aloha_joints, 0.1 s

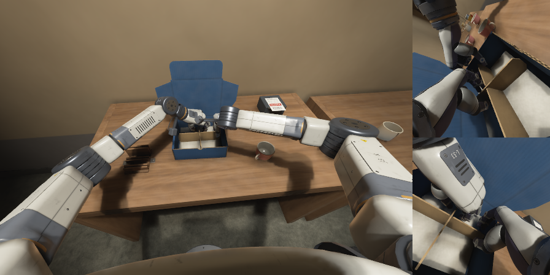R joints 70 35 -87 99 34 -70 77, 612 -109 843, 5 3 -100, 100 -6 5, 26, tips 15 26 124, 23 67 125, 6 67 125, -10 40 66, -22 40 57. L joints 60 16 -63 67 83 -56 -63, 641 -28 837, 29 -10 -95, 6 99 -8, 26, tips 15 -26 125, 24 -67 125, 7 -68 125, -10 -41 64, -22 -39 57. Torso joints 669. Base. Camera 127 -8 1377, 65 -7 -76, -10 -99 0
[1.045, 0.280, -1.104, 1.173, 1.441, -0.976, -1.092, 0.27, 0.015, -0.026, 0.125, 0.024, -0.067, 0.125, 0.007, -0.068, 0.125, -0.010, -0.041, 0.064, -0.022, -0.039, 0.057, 1.219, 0.605, -1.517, 1.726, 0.593, -1.227, 1.351, 0.27, 0.015, 0.026, 0.124, 0.023, 0.067, 0.125, 0.006, 0.067, 0.125, -0.010, 0.040, 0.066, -0.022, 0.040, 0.057, 0.669, 0.000, 0.000, 0.000]

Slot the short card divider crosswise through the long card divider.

[1.045, 0.280, -1.104, 1.174, 1.441, -0.975, -1.092, 0.27, 0.015, -0.027, 0.125, 0.024, -0.067, 0.125, 0.007, -0.067, 0.125, -0.010, -0.041, 0.064, -0.021, -0.039, 0.059, 1.255, 0.615, -1.489, 1.757, 0.639, -1.269, 1.329, 0.27, 0.015, 0.026, 0.124, 0.023, 0.067, 0.125, 0.006, 0.068, 0.125, -0.010, 0.040, 0.067, -0.021, 0.040, 0.059, 0.669, 0.000, 0.000, 0.000]
